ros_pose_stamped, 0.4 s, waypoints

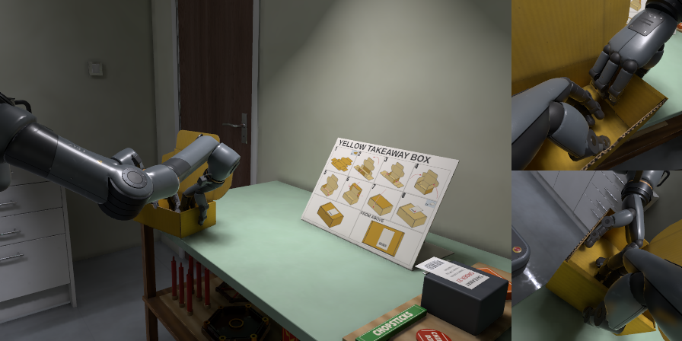R 587 -95 838, 1 0 -100, -28 96 0, 35, tips 18 26 123, 26 77 124, 6 77 125, -15 79 121. L 530 -18 837, -17 -63 -76, -98 8 16, 26, tips 17 -26 124, 25 -68 125, 6 -69 125, -14 -68 121. Base. Camera 55 -1101 1261, 58 78 -23, 80 -60 2
right_pose: {position: {x: 0.5868, y: -0.0953, z: 0.8377}, orientation: {x: -0.144, y: 0.990, z: 0.000, w: 0.003}}
right_gripper: {position: 0.0348}
right_thumb: {thumb_x: 0.0177, thumb_y: 0.0259, thumb_z: 0.1227}
right_index: {index_x: 0.0263, index_y: 0.0773, index_z: 0.1243}
right_middle: {middle_x: 0.0056, middle_y: 0.0769, middle_z: 0.1246}
right_ring: {ring_x: -0.0155, ring_y: 0.0793, ring_z: 0.1208}
left_pose: {position: {x: 0.5298, y: -0.0175, z: 0.8369}, orientation: {x: 0.656, y: -0.670, z: 0.173, w: 0.300}}
left_gripper: {position: 0.0257}
left_thumb: {thumb_x: 0.0168, thumb_y: -0.0261, thumb_z: 0.1240}
left_index: {index_x: 0.0254, index_y: -0.0681, index_z: 0.1249}
left_middle: {middle_x: 0.0056, middle_y: -0.0685, middle_z: 0.1248}
left_ring: {ring_x: -0.0145, ring_y: -0.0679, ring_z: 0.1205}
base: {forward: 0.0000, left: 0.0000, turn_left: 0.000}

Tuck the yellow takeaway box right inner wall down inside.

right_pose: {position: {x: 0.5882, y: -0.0950, z: 0.8376}, orientation: {x: -0.144, y: 0.990, z: 0.005, w: 0.002}}
right_gripper: {position: 0.0289}
right_thumb: {thumb_x: 0.0177, thumb_y: 0.0283, thumb_z: 0.1223}
right_index: {index_x: 0.0265, index_y: 0.0761, index_z: 0.1243}
right_middle: {middle_x: 0.0056, middle_y: 0.0723, middle_z: 0.1245}
right_ring: {ring_x: -0.0155, ring_y: 0.0782, ring_z: 0.1208}
left_pose: {position: {x: 0.5298, y: -0.0175, z: 0.8349}, orientation: {x: 0.656, y: -0.670, z: 0.173, w: 0.300}}
left_gripper: {position: 0.0265}
left_thumb: {thumb_x: 0.0167, thumb_y: -0.0260, thumb_z: 0.1240}
left_index: {index_x: 0.0255, index_y: -0.0680, index_z: 0.1249}
left_middle: {middle_x: 0.0056, middle_y: -0.0684, middle_z: 0.1243}
left_ring: {ring_x: -0.0155, ring_y: -0.0764, ring_z: 0.1234}
base: {forward: 0.0000, left: 0.0000, turn_left: -0.001}
